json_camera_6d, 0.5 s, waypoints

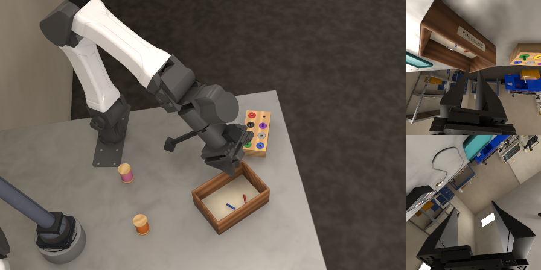R -65 419 800, 97 -14 18, -17 -97 17, 75. L 63 72 1108, 62 65 44, 43 -75 50, 22. Camera 1009, -8 -61 -79
{"right": {"position": [-0.065, 0.419, 0.800], "rotation": [-0.154, 0.200, 0.968, -0.169, -0.970, 0.173], "gripper": 0.075}, "left": {"position": [0.063, 0.072, 1.108], "rotation": [-0.658, 0.121, 0.744, 0.434, -0.746, 0.505], "gripper": 0.022}}

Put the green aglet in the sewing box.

{"right": {"position": [-0.065, 0.419, 0.800], "rotation": [-0.154, 0.200, 0.968, -0.170, -0.970, 0.173], "gripper": 0.075}, "left": {"position": [0.091, 0.003, 1.175], "rotation": [-0.613, 0.261, 0.746, 0.334, -0.770, 0.544], "gripper": 0.022}}
